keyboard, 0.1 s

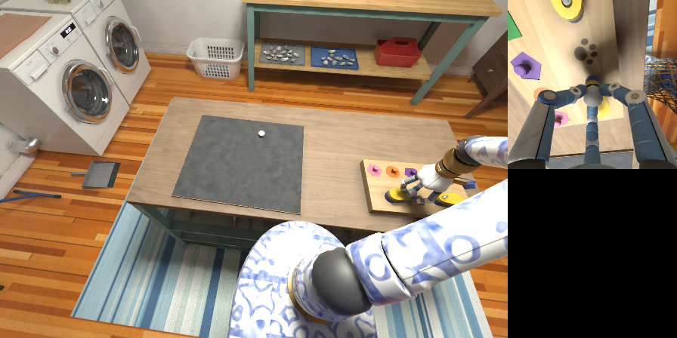R 555 688 323, 0 100 1, -76 1 -65, 23, tips 0 -18 147, 17 10 146, -19 11 146. Base. Camera 778, 0 85 52, 100 0 0

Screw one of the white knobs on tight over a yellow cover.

> e10 x15
